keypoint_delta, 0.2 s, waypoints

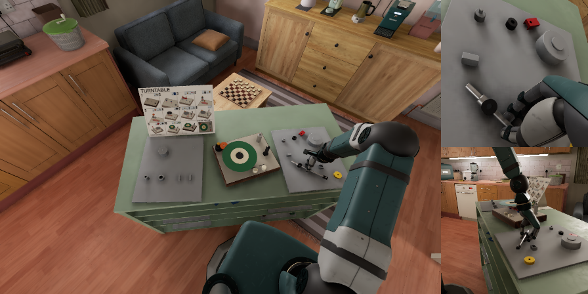R 458 876 415, -19 92 -34, 45 40 80, 4, tips 15 38 124, 24 57 125, 6 56 126. Base. Head 32 58. Camera 903, 0 85 53, 100 0 0

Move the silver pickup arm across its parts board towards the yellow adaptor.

R493497485516514529512506523t499506498i500497499m500496499 B500500500 E501500
